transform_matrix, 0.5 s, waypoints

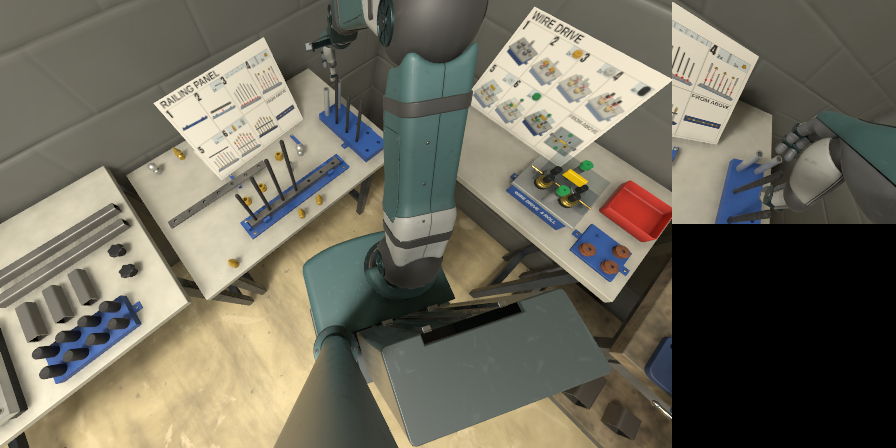R 670 -22 293, 0 -1 -100, 100 -5 0, 45, tips 15 16 125, 24 77 126, 7 77 125. Base. Camera -6 157 814, 35 -10 -93, -28 -96 0
matrix: 0.049 0.999 0.002 0.670 0.999 -0.049 -0.008 -0.022 -0.008 0.002 -1.000 0.293; gripper: 0.045; thumb: 0.015 0.016 0.125; index: 0.024 0.077 0.126; middle: 0.007 0.077 0.125
base: 0.000 0.000 0.000

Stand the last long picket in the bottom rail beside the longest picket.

matrix: 0.098 0.995 -0.001 0.694 0.995 -0.098 -0.003 -0.049 -0.003 0.000 -1.000 0.286; gripper: 0.046; thumb: 0.015 0.017 0.125; index: 0.024 0.076 0.126
base: 0.000 0.000 0.001
